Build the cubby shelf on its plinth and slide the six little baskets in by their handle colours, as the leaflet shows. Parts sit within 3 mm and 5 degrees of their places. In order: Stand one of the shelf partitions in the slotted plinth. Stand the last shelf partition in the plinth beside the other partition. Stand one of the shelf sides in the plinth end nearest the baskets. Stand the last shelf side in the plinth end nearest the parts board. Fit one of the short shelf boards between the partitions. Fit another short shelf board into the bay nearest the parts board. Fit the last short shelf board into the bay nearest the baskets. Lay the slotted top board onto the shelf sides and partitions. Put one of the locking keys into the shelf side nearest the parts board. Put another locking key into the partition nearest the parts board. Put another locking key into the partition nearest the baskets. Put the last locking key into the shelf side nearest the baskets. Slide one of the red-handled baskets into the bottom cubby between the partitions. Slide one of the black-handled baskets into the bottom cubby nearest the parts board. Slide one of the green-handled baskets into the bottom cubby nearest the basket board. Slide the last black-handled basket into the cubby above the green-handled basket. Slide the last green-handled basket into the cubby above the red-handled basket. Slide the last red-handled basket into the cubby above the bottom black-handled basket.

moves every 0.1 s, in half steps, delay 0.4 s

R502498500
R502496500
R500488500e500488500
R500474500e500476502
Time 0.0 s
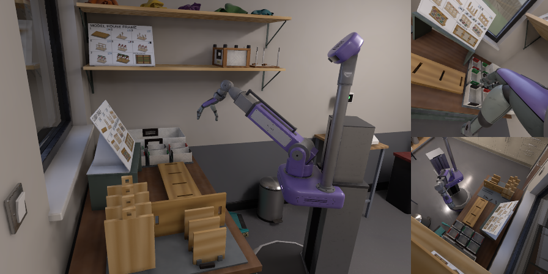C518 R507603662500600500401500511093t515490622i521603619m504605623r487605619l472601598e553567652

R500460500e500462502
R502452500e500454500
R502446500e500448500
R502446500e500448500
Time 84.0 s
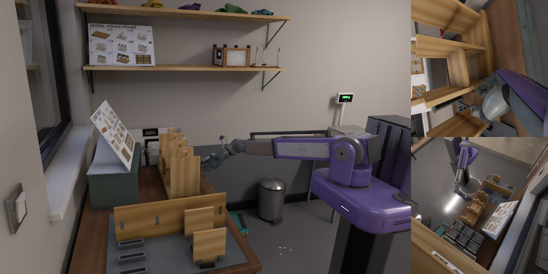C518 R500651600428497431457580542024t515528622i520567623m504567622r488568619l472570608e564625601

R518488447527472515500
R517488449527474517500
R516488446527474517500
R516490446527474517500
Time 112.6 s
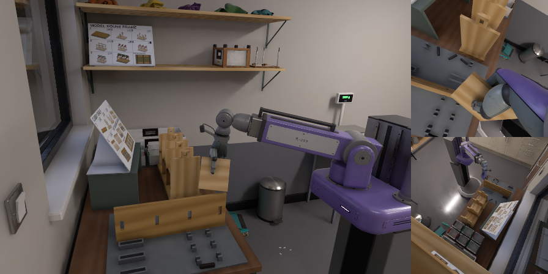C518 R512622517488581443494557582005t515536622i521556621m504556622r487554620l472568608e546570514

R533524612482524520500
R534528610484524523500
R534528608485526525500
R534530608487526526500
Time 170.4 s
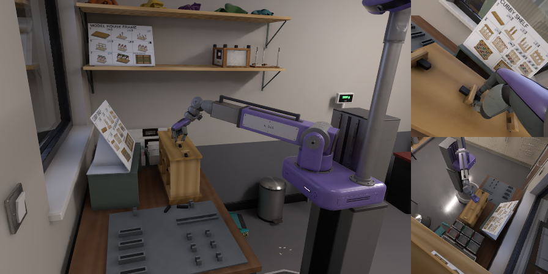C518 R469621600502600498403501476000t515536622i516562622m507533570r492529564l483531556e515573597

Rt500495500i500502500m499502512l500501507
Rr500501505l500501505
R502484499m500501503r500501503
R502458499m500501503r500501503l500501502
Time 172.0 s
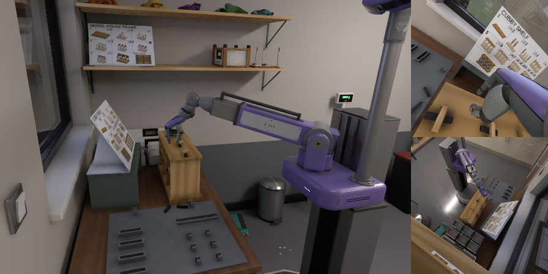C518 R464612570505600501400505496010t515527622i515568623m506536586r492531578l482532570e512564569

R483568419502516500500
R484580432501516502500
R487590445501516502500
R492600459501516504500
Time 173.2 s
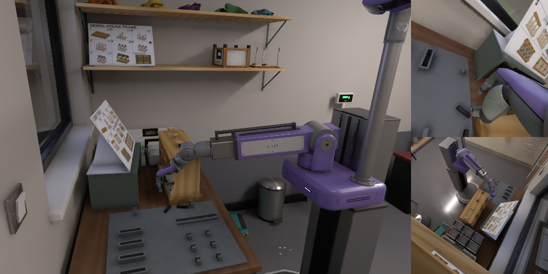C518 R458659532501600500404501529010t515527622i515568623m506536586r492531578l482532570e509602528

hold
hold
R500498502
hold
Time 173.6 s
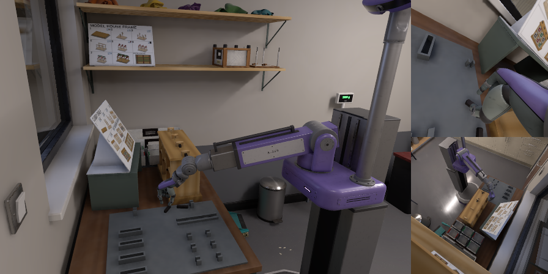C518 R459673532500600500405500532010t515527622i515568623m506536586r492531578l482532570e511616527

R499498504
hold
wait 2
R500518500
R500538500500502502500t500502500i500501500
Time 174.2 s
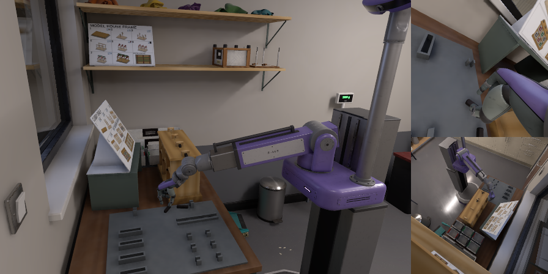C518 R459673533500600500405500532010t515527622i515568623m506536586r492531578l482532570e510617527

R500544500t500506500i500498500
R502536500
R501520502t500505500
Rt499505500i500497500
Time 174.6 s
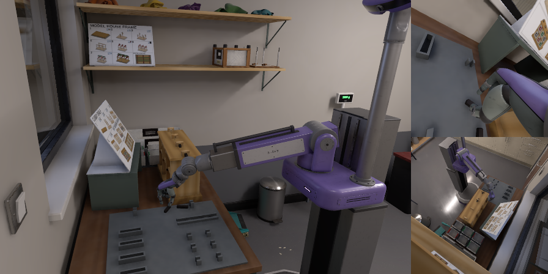C518 R459674533500600500405500532010t515527622i515568623m506536586r492531578l482532570e510617527

Ri500496500
Rt500504500
Rt500504500i500496499
Rt500504500i501495499
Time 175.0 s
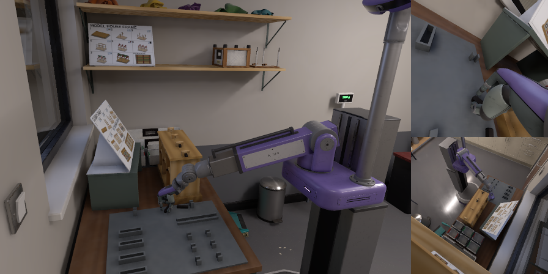C518 R458682533500600500405500533004t515533622i515566623m506537587r492531578l482532570e510624527

Rt500501499i500499500
Rt501507497i501495499m500499499r500499498l500500499
Rt502512494i502489497m500498496r500499496l501499496
Rt502514494i502485496
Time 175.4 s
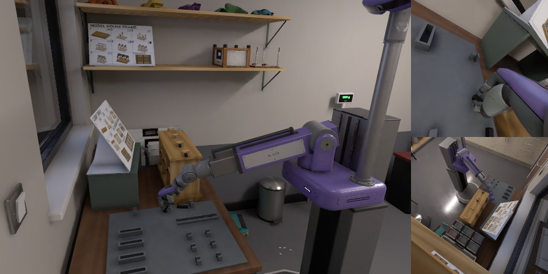C518 R458682533499600500406500533000t515537622i516562622m506537587r492531578l482532570e510624527

Rm500498496r500499496l502499496
Rm500498496r500499496l502500496
Rm500498496r500499496l501500496
Rm500499496r500499496l501499496
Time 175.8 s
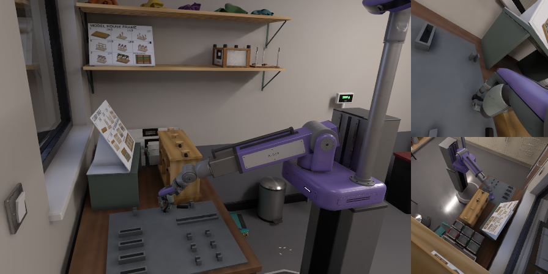C518 R458682533500600500406500533000t515538622i516561622m506536585r492531577l482532569e510624527

Rm500499496r500499496l500499496
Rm501499496r500499496l500500496
Rm501499496r500499496
R502500499m500499496r500500496l500501498
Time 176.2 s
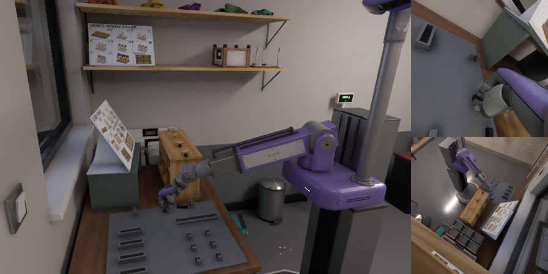C518 R458682533499600500406500533000t515539621i516560622m506534581r492530572l483531562e510624527

Rm500499496r500500496
hold
R502498500m500500497r500500497
hold
hold
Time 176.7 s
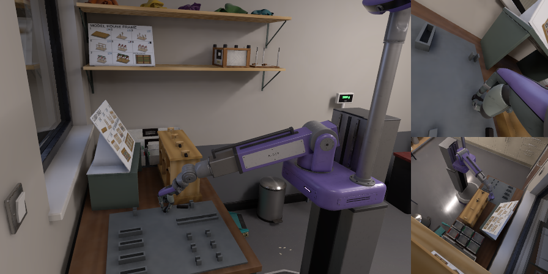C518 R459682533499600500406500533000t515539621i516560622m507532575r492528566l483531558e510624527

R500474500m500500498
R500446502
R497416503500498498500
R490396506500496498500
R483388508503492497500
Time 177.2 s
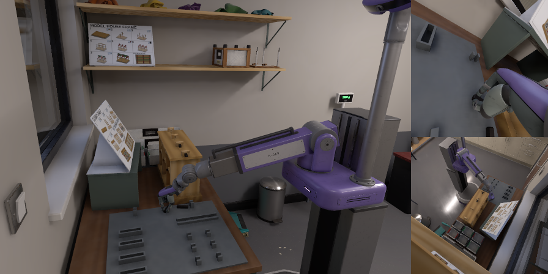C518 R459682533500600500406500533000t515539621i516560622m507532571r492528564l483531557e510624527

R478388515503490495500
R473388524503488495500
R471388534501486496500
R475394547501484496500
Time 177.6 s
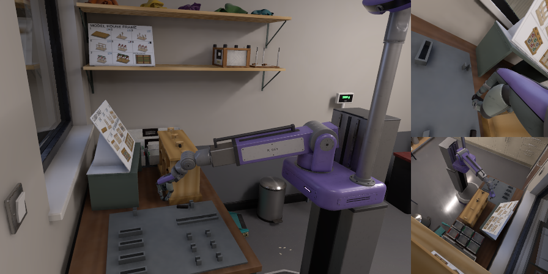C518 R457664533500600500405500531000t515539621i516560622m507532570r492528564l483531557e510611528

R481400559499484496500
R490410572499484498500
R497418584499482498500
R507428595498482500500
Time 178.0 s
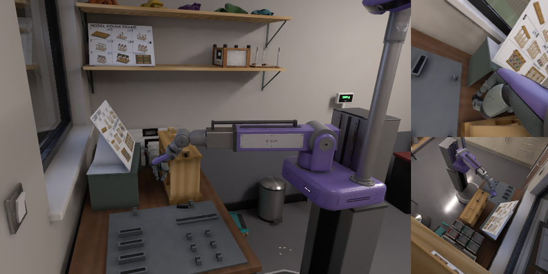C518 R452641539504600503403503522000t515539621i516560622m507532570r492528564l483531557e504592532

R514436600498482500500
R523450603498482501500
R529458606500480502500
R532468609500480502500
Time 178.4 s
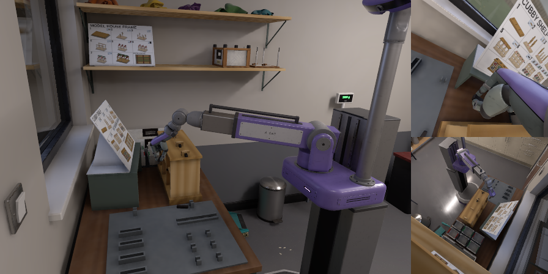C518 R450623554506600502401506510000t515539621i516560622m507532570r492528564l483531557e500576547

R534478610500480502500
R535490612498480501500
R538500611497480503500
R538516609499480504500
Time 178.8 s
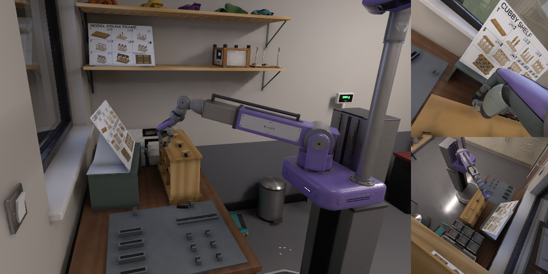C518 R454614575504600502400504496000t515539621i516560622m507532570r492528564l483531557e502567568

R536530602499480504500
R528538577499484504500
R519538548500490502500
R509526521
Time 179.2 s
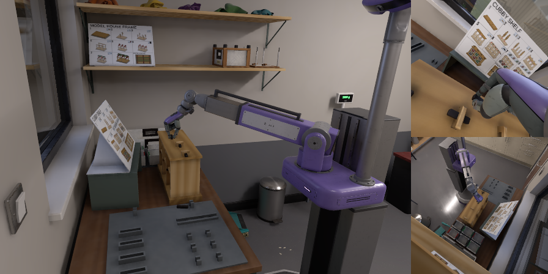C518 R461612598502600501402502482000t515539621i516560622m507532570r492528564l483531557e507565591

R503508505500498500500
hold
R500498498
hold
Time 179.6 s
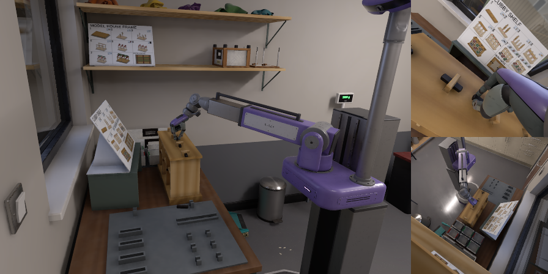C518 R466620612500600500404500472000t515539621i516560622m507532570r492528564l483531557e511572608

hold
hold
R501498496
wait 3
R499500506503500503500
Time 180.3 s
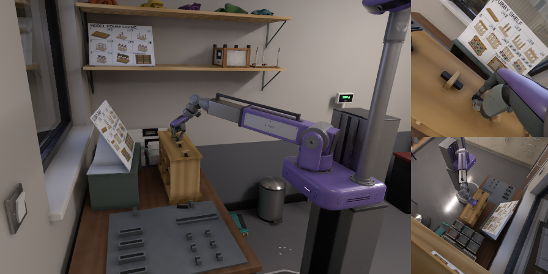C518 R466620613500600500404500471000t515539621i516560622m507532570r492528564l483531557e511573609

R495502511505502505500
R496502516
R497500514
R497500514
R497500512
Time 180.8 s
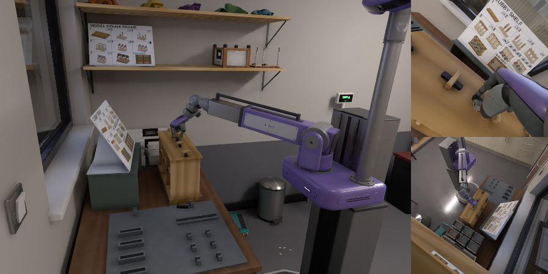C518 R465620613499600500404499471000t515539621i516560622m507532570r492528564l483531557e511573609

R500498508
hold
hold
hold
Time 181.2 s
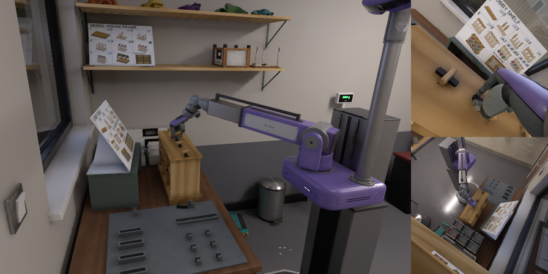C518 R464621616498600502404498472000t515539621i516560622m507532570r492528564l483531557e511574611

R498498508
R496498516
R495500521500500502500
R495500519
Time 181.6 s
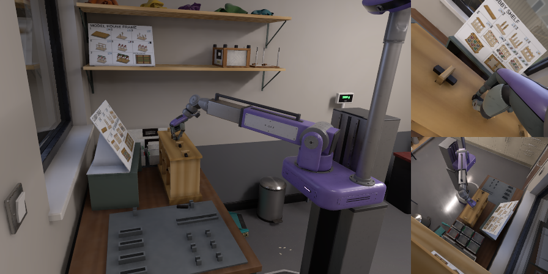C518 R464621617498600502404498472000t515539621i516560622m507532570r492528564l483531557e511574612

R495498519
R496498517
R499498512
hold
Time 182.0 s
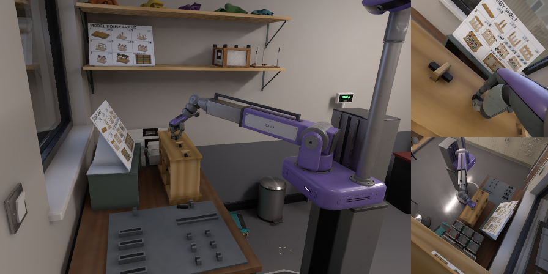C518 R463621620497600501404497472000t515539621i516560622m507532570r492528564l483531557e510574615

hold
R500498498
hold
Rt501506498i501493498r500500499
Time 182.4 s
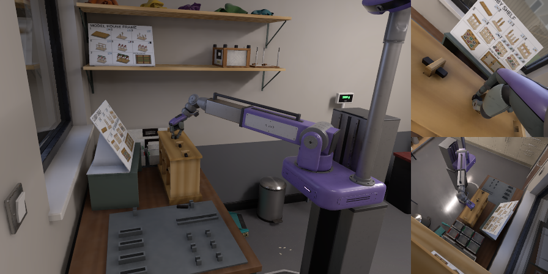C518 R462621623497600501404497472000t515539621i516560622m507532570r492528564l483531557e509574618

Rt499500500i500501500r500500499
Rt500499500r499500500
Rr499500500
Rt501499500i500501500r500500499
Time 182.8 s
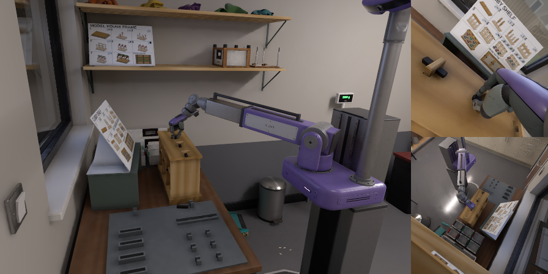C518 R462621623497600501404497472000t515539621i516560622m507532570r492528564l483531557e509574618

Rr500500499
Rt500495500i499505501m500500501r500500501l500500501
Rt500491500i499506501m500500503r500501505l500500506
Rm500502511r500501505l500499507
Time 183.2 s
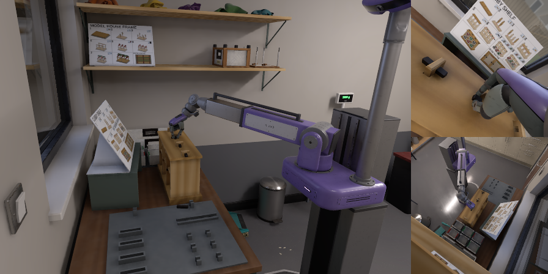C518 R462621623497600501404497472000t515537622i516562622m507532570r492528564l483531557e509574618

Ri500501500m500501508r499503507l500500506
Rm500501508r499502507l500500506
R502494499m499501506r499501507l500500505
R502470499l500500504
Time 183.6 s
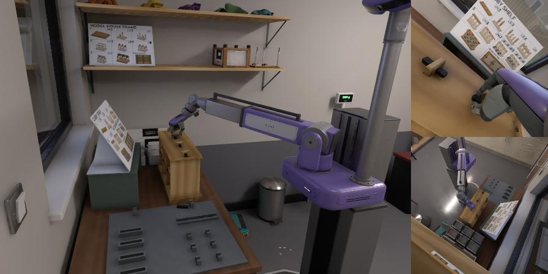C518 R462621623497600501404497472004t515531622i515568623m507532572r492529568l483531560e509574618

R503444497500502500500r500500502l500501502
R504430484500508498500m500501502l500501502
R506430469499518496500m500501502l500501502
R508446446499528496500m500501502l500501502
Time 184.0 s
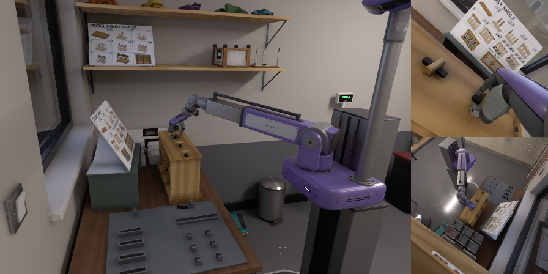C518 R462620623497600501404497472008t515528622i515568623m506534583r491531576l482531567e509574618

R512466431499534496500m500502502
R515480419500538494500
R517486416500540494500
R516488413499540496500
